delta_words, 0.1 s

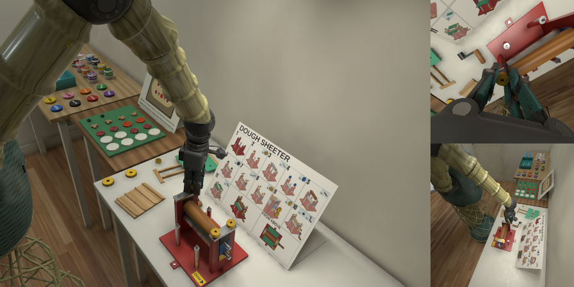R -42 725 797, -7 100 -3, -24 -4 -97, 21. Base. Camera 913, 2 58 82, 100 -3 0

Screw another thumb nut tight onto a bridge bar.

R left 2 up 1 tipaway 1 ccw 28 tipleft 1 open 15 B500500500
